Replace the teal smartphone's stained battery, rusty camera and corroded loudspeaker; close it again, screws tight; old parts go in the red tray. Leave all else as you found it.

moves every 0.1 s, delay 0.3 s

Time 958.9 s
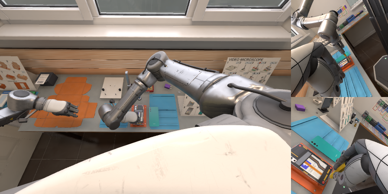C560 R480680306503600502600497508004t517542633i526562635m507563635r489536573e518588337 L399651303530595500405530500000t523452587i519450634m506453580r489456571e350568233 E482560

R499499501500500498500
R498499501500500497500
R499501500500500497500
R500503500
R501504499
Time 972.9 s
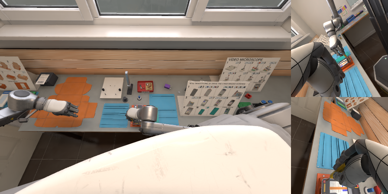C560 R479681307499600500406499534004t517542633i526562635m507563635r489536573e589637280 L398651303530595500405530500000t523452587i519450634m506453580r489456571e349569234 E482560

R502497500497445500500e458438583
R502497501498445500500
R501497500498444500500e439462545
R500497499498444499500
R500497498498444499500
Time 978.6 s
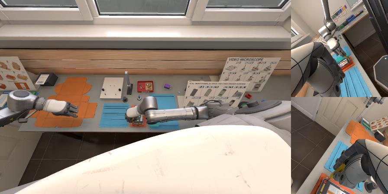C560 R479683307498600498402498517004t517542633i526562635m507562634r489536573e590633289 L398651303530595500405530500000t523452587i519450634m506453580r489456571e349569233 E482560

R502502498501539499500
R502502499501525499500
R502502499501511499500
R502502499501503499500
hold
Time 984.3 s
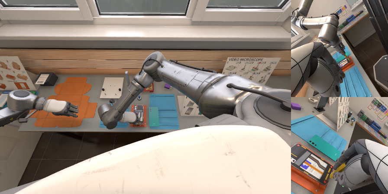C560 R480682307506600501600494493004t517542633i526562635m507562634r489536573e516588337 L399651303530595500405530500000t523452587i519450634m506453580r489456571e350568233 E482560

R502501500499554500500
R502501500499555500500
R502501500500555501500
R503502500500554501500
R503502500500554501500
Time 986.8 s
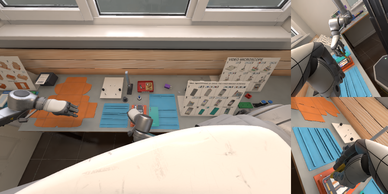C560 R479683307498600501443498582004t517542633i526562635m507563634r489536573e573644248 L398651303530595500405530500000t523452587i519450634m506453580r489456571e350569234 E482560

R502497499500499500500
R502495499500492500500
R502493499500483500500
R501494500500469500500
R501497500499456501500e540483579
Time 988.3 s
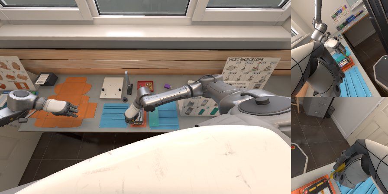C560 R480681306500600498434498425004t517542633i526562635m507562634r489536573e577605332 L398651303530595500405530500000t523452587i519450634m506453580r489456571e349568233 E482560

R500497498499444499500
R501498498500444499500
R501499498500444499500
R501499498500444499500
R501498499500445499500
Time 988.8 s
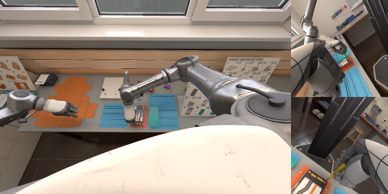C560 R480681306501600498527498404004t517542633i526562635m507562634r489536573e547595342 L398651302530595500405530500000t523452587i519450634m506453580r489456571e350568233 E482560

R500498499501445499500
R501499499501447499500e457487492
R501499498501450499500
R501499499501462499500
R501499498501475500500
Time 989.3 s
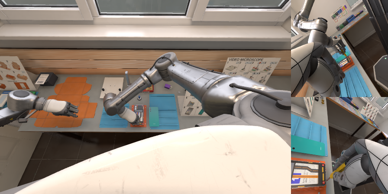C560 R481681306502600500595498469004t517542633i526562635m507562635r489536573e524590339 L399651303530595500405530500000t523452587i519450634m506453580r489456571e350568233 E482560

R501499499501487500500
hold
hold
hold
R499499500500500498500
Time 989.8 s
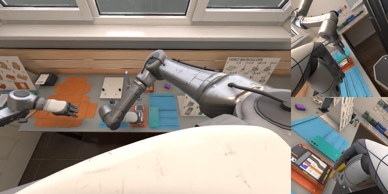C560 R481680306503600502600497509004t517542633i526562635m507562635r489536573e516587338 L399651303530595500405530500000t523452587i519450634m506453580r489456571e350568233 E482560

R498499501499500497500
R498501501
R500503500500500499500
R501503499
R501502499
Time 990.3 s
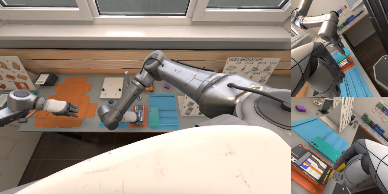C560 R480681307506600501599494509004t517542633i526562635m507562635r489536573e515587337 L399651303530595500405530500000t523452587i519450634m506453580r489456571e350568233 E482560

R501501500
hold
hold
hold
R502500499
hold
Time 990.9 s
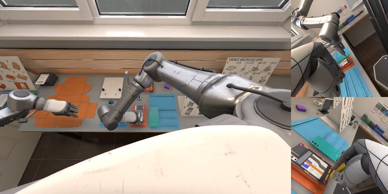C560 R480682307506600502599494509004t517542633i526562635m507562635r489536573e514588336 L399651303530595500405530500000t523452587i519450634m506453580r489456571e350568233 E482560

R502501499
R501502500
R501503500
R501502499
R501502499500506501500
R501501499500517501500
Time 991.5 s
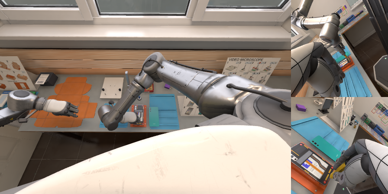C560 R480683307506600502599494509004t517542633i526562635m507562634r489536573e514588336 L399651303530595500405530500000t523452587i519450634m506453580r489456571e350568233 E482560

R502501500500530500500
R501501500500543500500
R501500500500551500500
R502501500500554500500
R502501500500554501500
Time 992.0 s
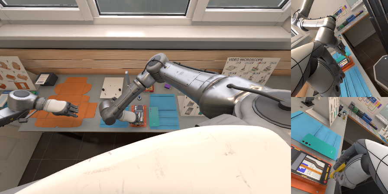C560 R480683307506600500598494479004t517542633i526562635m507562634r489536573e518590337 L399651303530595500405530500000t523452587i519450634m506453580r489456571e350569233 E482560

R502501500500554501500
R503501500499555501500
R503501500500555501500
R502501500500555501500
R502501500501554501500
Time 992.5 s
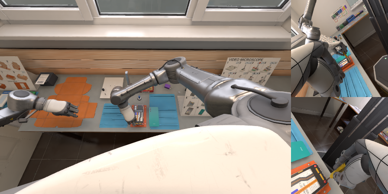C560 R479683307504600496539495408004t517542633i526562635m507562634r489536573e539596340 L399651303530595500405530500000t523452587i519450634m506453580r489456571e350568233 E482560

R503501500501553501500
R502501499501551501500
R502501498501549501500
R502501498501548501500
R502501498501549501500
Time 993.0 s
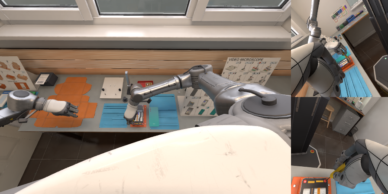C560 R479683307499600496439497421004t517542633i526562635m507562634r489536573e575605333 L398651303530595500405530500000t523452587i519450634m506453580r489456571e349569233 E482560

R501502498501551501500
R501502498502553500500
R501501498502554499500
R502501499502555499500
R502502500501555499500
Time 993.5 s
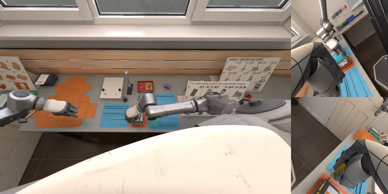C560 R479683307497600498400497498004t517542633i526562635m507562634r489536573e591628299 L398651303530595500405530500000t523452587i519450634m506453580r489456571e349569233 E482560

R502502499501549499500
R502502499502539499500
R502502499502525498500
R502502499501512499500
hold
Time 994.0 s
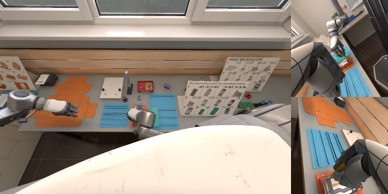C560 R479683308497600500434498575004t517542633i526562635m507563634r489536573e576644252 L398651303530595500405530500000t523452587i519450634m506453580r489456571e350569234 E482560

hold
hold
R501497499e501500506
R501495499e503500511
R501493500e503500513
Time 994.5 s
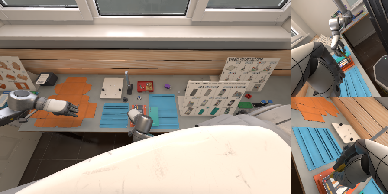C560 R479683307498600501442498582004t517542633i526562635m507562634r489536573e572644246 L398651303530595500405530500000t523452587i519450634m506453580r489456571e349569234 E482560

R502493500e503500512
Re501500509
R501497499
hold
hold
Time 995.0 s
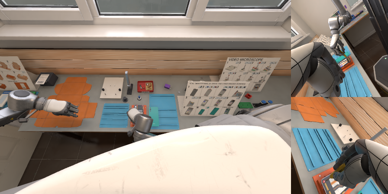C560 R479680307498600501443498582004t517542633i526562635m507562635r489536573e574644251 L398651303530595500405530500000t523452587i519450634m506453580r489456571e350569234 E482560

R501499499500493500500
R501499500500484500500
R502499500500470500500
R502499500499458501500
R502499500499449501500e538469595
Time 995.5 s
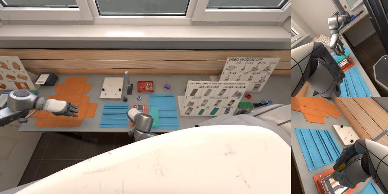C560 R479680307499600501437498578004t517542633i526562635m507562635r489536573e576644253 L398651303530595500405530500000t523452587i519450634m506453580r489456571e350569234 E482560

R502499501498446501500
R502499501498444501500
R502498500498444501500
R502498500498445500500e475434598
R502498500497445500500e458436584
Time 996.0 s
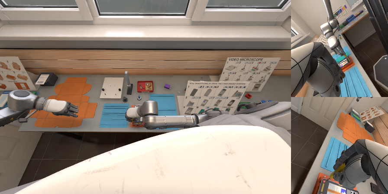C560 R479681306499600500400499497004t517542633i526562635m507562635r489536573e591627301 L398651303530595500405530500000t523452587i519450634m506453580r489456571e349569233 E482560

R502497501497445500500
R501496500498445500500e438457547
R500497500498444499500e435473529
R500498498498444499500
R500497498499444499500
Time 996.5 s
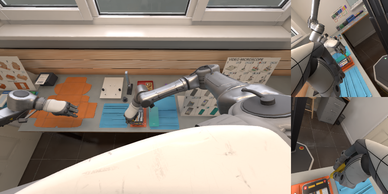C560 R480680307500600499448499415004t517542633i526562635m507562635r489536573e571598338 L398651303530595500405530500000t523452587i519450634m506453580r489456571e349568233 E482560

R501498498499444499500
R501498498500444499500e437488499
R501499498500444499500
R501499499501444499500
R501499499501444499500
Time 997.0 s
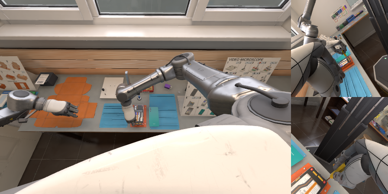C560 R480680306501600498544498410004t517542633i526562635m507562635r489536573e541592343 L399651302530595500405530500000t523452587i519450634m506453580r489456571e350568233 E482560

R501498499501446499500e457488491
R501499498501450499500
R501499498501462499500
R501499498500475500500
R501499499500487500500
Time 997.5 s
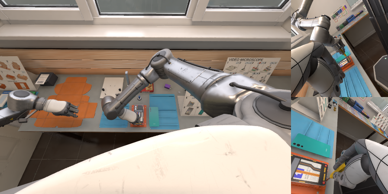C560 R481680307502600501597498477004t517542633i526562635m507562635r489536573e522587340 L399651303530595500405530500000t523452587i519450634m506453580r489456571e350568233 E482560

hold
hold
hold
R499499500501500498500
R497499500501500497500
